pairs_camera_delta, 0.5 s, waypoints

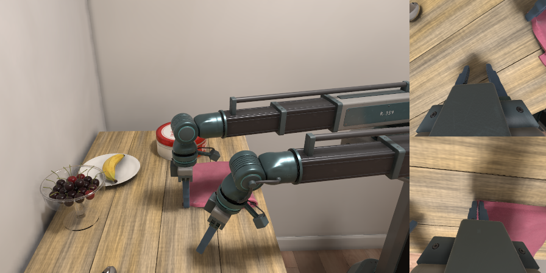R -53 190 991, 0 89 46, -4 -46 89, 4. L 1 255 828, -36 77 53, 39 -39 83, 40. Camera 1499, 0 -89 -46

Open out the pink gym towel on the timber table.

R: position x=+27 y=-64 z=+31 rotation rx=-34.6 ry=-2.2 rz=+4.4 grip=-4 | L: position x=-24 y=-52 z=+78 rotation rx=-0.7 ry=-19.4 rz=-2.6
